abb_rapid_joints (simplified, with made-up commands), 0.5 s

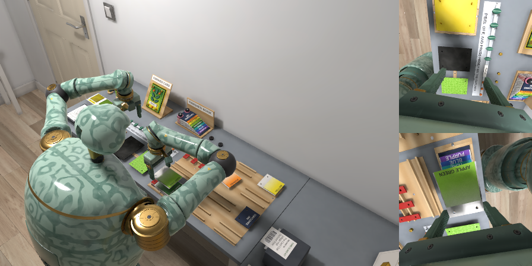R joints 106 6 -91 110 -123 108 -22, 385 38 81, 1 -1 -100, -100 -1 -1, 80. L joints 108 64 -78 116 144 -129 0, 463 306 161, 1 0 -100, 99 -16 1, 88. Torso joints 210. Base. Camera -183 -674 1096, 56 49 -67, 66 -75 0
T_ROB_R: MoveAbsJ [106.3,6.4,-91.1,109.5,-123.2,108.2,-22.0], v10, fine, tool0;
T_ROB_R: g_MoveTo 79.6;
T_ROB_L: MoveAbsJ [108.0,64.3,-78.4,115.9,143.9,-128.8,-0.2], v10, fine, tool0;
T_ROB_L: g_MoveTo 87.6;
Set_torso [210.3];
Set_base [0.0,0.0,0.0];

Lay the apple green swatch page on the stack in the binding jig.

T_ROB_R: MoveAbsJ [105.8,4.5,-91.4,107.8,-123.5,107.9,-21.3], v30, fine, tool0;
T_ROB_R: g_MoveTo 74.6;
Set_base [0.0,0.1,0.0];
